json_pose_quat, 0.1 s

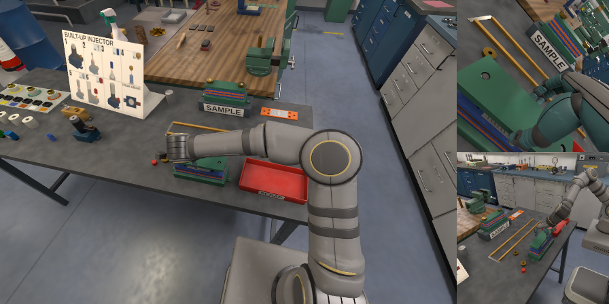R 376 367 100, 0 0 -100, 100 0 0, 51, tips 13 7 105, 18 71 106, 4 71 105. Base. Head 13 52. Camera 13 177 647, 60 14 -79, 23 -97 0
{"arm": {"position": [0.376, 0.367, 0.100], "rotation": [0.001, -0.706, -0.708, -0.001], "gripper": 0.051, "thumb": [0.013, 0.007, 0.105], "index": [0.018, 0.071, 0.106], "middle": [0.004, 0.071, 0.105]}, "base": [0.000, 0.000, 0.000], "head": [0.230, 0.910]}

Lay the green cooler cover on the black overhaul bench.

{"arm": {"position": [0.376, 0.366, 0.115], "gripper": 0.036, "thumb": [0.015, 0.036, 0.100], "index": [0.017, 0.054, 0.103], "middle": [0.004, 0.060, 0.104]}, "head": [0.233, 0.911]}
